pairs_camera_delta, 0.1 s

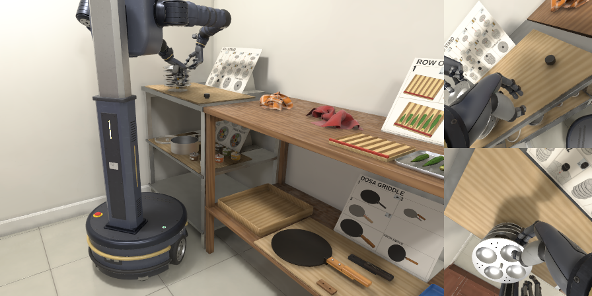R -218 -516 1960, -73 62 -27, 37 70 61, 9, tips 14 37 124, 22 61 125, 5 59 125, -10 42 56, -22 42 51. L -232 -369 1764, -2 94 33, -86 16 -49, 22, tips 15 -28 124, 23 -65 126, 6 -65 125, -10 -40 66, -21 -39 59. Base. Camera 1168, 2 -95 -33

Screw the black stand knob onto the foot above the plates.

R: position x=+13 y=-2 z=+8 grip=+35 thumb thumb_x=+1 thumb_y=-20 thumb_z=+0 index index_x=+1 index_y=+18 index_z=+0 middle middle_x=+1 middle_y=+18 middle_z=+0 ring ring_x=+0 ring_y=-2 ring_z=+6 little little_x=+0 little_y=-2 little_z=+3 | L: position x=+0 y=+0 z=+0 grip=+1 thumb thumb_x=+0 thumb_y=+0 thumb_z=+0 index index_x=+0 index_y=+0 index_z=+0 middle middle_x=+0 middle_y=+0 middle_z=+0 little little_x=+0 little_y=+0 little_z=+0 | base forward=+0 left=+0 turn_left=+0.0
